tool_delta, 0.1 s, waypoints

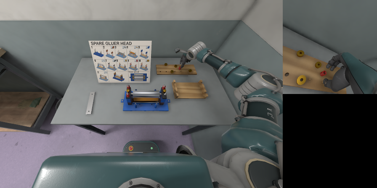R 319 528 578, 0 100 0, 26 0 97, 30, tips 15 24 125, 24 69 125, 6 69 125, -10 40 66, -21 39 59. Base. Head 0 60. Camera 602, 0 86 50, 100 0 0

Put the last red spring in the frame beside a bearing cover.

R501505510500499499499t500500500m500499500r500501499l500500500 B500500500 E496499
